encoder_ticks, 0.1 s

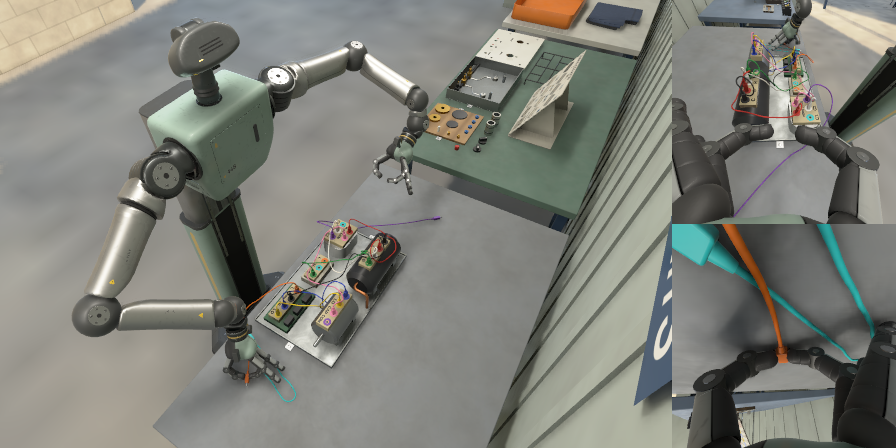R joints 33 69 -78 118 -48 -65 85, 378 -394 -3, 35 -36 -87, 81 58 9, 8, tips 0 -15 128, 23 100 132, 0 10 130, -23 93 137. L joints 67 82 -81 96 -63 55 105, 421 325 245, -7 -87 -49, -100 9 -2, 22, tips 0 21 129, 23 -102 129, 0 -19 130, -23 -98 133. Torso joints 821. Base. Camera 905 -640 1247, -38 54 -75, 84 55 -4
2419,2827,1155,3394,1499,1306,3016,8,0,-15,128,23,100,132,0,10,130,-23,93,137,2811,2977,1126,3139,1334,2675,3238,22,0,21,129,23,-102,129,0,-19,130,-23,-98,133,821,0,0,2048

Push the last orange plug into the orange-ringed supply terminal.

2418,2824,1160,3394,1480,1305,3028,0,0,-11,126,23,92,137,0,4,127,-23,93,138,2811,2977,1126,3139,1334,2675,3239,21,0,21,129,23,-102,129,0,-19,130,-23,-102,129,821,0,0,2048
